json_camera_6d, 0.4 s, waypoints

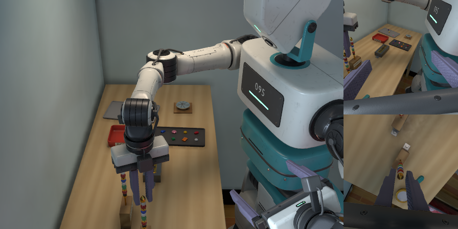R -73 211 1039, 0 83 55, 93 -20 30, 21. L 196 142 868, -26 -24 94, 89 -44 14, 128. Base. Camera 1780, -1 -83 -55
{"right": {"position": [-0.073, 0.211, 1.039], "rotation": [-0.361, -0.515, 0.777, 0.932, -0.203, 0.299], "gripper": 0.021}, "left": {"position": [0.196, 0.142, 0.868], "rotation": [-0.380, -0.866, -0.326, 0.887, -0.441, 0.139], "gripper": 0.128}, "base": [0.000, 0.000, 0.000]}

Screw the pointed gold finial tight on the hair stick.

{"right": {"position": [-0.074, 0.210, 1.039], "rotation": [-0.943, -0.181, 0.280, 0.333, -0.523, 0.784], "gripper": 0.021}, "left": {"position": [0.196, 0.143, 0.867], "rotation": [-0.379, -0.866, -0.326, 0.887, -0.441, 0.139], "gripper": 0.128}, "base": [0.000, 0.000, 0.000]}
